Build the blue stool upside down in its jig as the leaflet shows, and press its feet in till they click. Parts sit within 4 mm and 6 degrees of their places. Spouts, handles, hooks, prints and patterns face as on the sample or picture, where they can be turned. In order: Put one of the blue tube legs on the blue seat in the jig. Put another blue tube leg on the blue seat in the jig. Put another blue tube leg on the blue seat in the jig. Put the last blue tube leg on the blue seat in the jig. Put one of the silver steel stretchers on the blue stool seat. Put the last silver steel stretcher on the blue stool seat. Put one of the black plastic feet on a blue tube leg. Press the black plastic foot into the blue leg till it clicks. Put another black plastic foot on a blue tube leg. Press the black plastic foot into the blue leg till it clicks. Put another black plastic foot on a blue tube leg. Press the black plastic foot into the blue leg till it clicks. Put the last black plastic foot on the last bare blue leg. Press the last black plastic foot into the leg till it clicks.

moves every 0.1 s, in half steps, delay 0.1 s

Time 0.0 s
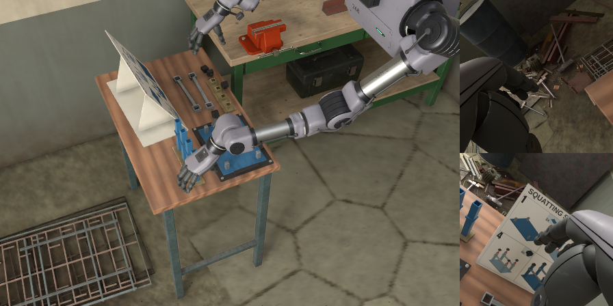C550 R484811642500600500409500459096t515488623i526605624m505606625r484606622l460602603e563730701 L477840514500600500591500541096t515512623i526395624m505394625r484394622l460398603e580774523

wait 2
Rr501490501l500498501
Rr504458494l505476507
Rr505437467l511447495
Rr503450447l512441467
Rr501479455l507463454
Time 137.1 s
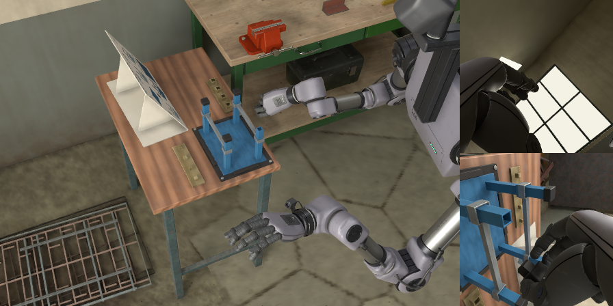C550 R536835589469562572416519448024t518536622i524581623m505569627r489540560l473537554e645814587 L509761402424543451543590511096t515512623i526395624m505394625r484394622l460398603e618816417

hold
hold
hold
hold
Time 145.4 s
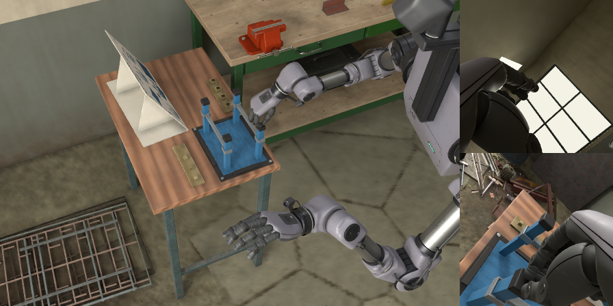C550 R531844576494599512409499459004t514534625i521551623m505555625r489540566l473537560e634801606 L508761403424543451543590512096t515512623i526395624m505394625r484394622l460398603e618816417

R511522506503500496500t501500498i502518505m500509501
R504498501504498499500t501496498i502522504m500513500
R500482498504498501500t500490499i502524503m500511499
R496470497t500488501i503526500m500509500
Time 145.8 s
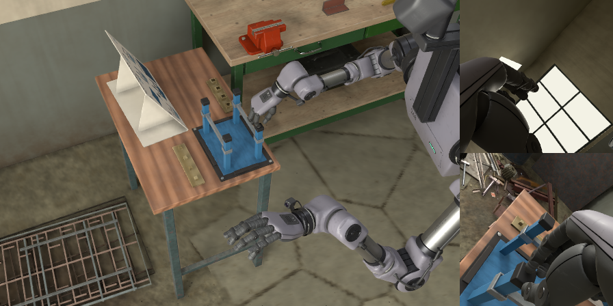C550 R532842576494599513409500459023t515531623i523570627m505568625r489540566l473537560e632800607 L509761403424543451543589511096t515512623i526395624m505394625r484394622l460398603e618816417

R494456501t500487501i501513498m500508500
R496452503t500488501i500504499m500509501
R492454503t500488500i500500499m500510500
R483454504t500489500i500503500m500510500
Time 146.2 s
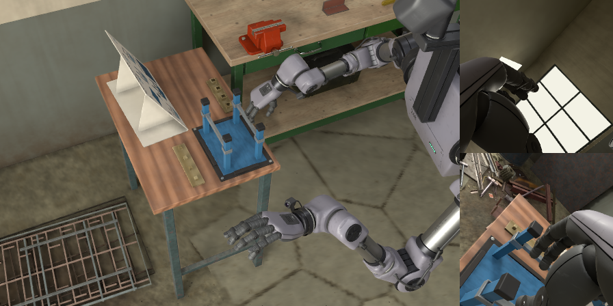C550 R530833576494599514409500459050t515515625i524582625m505579626r489540566l473537560e629792614 L509761403424543451543590511096t515512623i526395624m505394625r484394622l460398603e618816417

R473454508t500489500i501507500m500511500
R466456512t500489500i501510500m500511500
R466462510t500489500i501511500m500511500
R471470508t500489500i501510500m500511500
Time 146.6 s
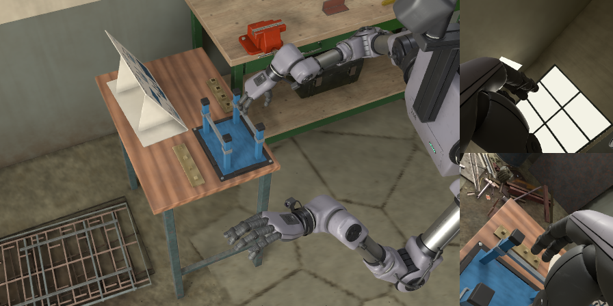C550 R523822578494599514409500459080t515499625i525595626m505595626r489540566l473537560e621787617 L509761403424543451543590511096t515512623i526395624m505394625r484394622l460398603e618816417

R481484506t500489499i501510500m500511500
Rt500490498m500510499
Ri501505499
Rm500503500
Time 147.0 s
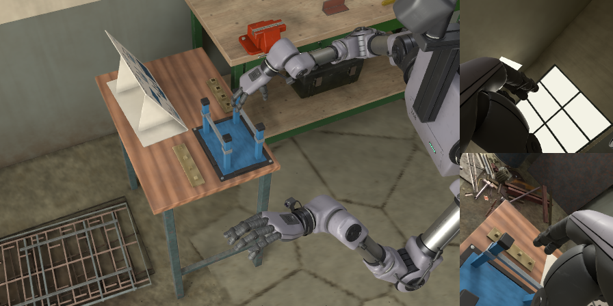C550 R521821579494599514409500459096t515489623i526604625m505606625r489540566l473537560e619787617 L509761402424543451543590511096t515512623i526395624m505394625r484394622l460398603e618816417

hold
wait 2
R500502500
hold
hold
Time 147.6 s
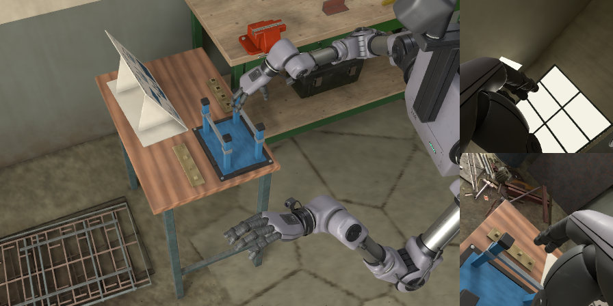C550 R521821579494599514409500459096t515488623i526605624m505607625r489540566l473537560e619788616 L509761402424543451543590511096t515512623i526395624m505394625r484394622l460398603e618816417

hold
hold
hold
hold
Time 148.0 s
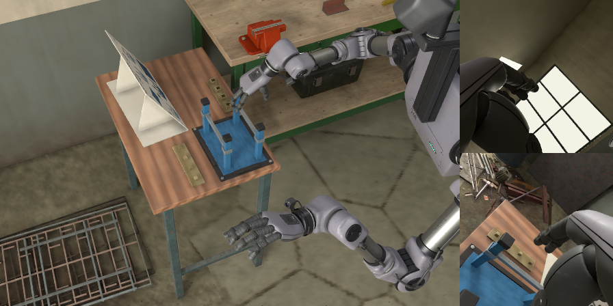C550 R521821579494599514409500459096t515488623i526605624m505607625r489540566l473537560e619788616 L509761402424543451543590511096t515512623i526395624m505394625r484394622l460398603e618816417

hold
hold
hold
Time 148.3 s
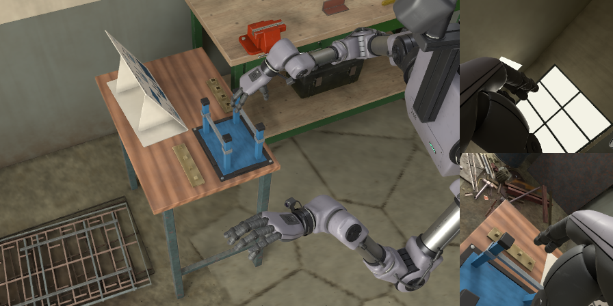C550 R521821579494599514409500459096t515488623i526605624m505607625r489540566l473537560e619788616 L509761402424543451543590511096t515512623i526395624m505394625r484394622l460398603e618816417

hold
hold
hold
hold
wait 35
done
